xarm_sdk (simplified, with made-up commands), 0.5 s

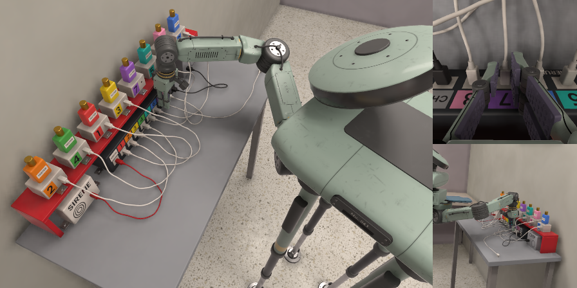R 740 122 50, 14 6 -99, -41 91 0, 16. Base. Camera -11 537 894, 45 -40 -80, -67 -74 0
arm.set_servo_cartesian([739.7, 121.7, 49.9, 179.9, 8.8, -155.7])
arm.set_gripper_position(112)
base.move(0.0, 0.0, 0.0)

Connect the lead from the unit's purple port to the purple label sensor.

arm.set_servo_cartesian([733.4, 118.8, 63.5, 179.8, 9.2, -156.1])
arm.set_gripper_position(176)
